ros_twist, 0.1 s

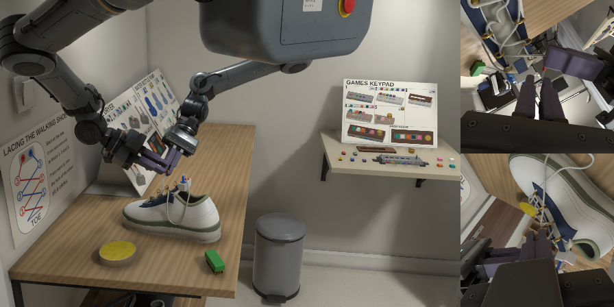R 394 -3 157, -27 70 -66, -45 -70 -56, 5. L 369 31 185, -54 -67 -52, 32 -73 60, 12. Base. Camera -542 642 648, 68 -64 -36, -68 -73 3

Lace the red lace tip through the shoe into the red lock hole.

right_twist: {linear: {x: -0.004, y: -0.005, z: 0.131}, angular: {x: 0.14, y: -0.15, z: 0.09}}
right_gripper: {position: 0.000}
left_twist: {linear: {x: 0.020, y: 0.113, z: -0.003}, angular: {x: 0.00, y: 0.00, z: 0.00}}
left_gripper: {position: 0.012}
cmd_vel: {linear: {x: 0.000, y: 0.000}, angular: {z: 0.00}}
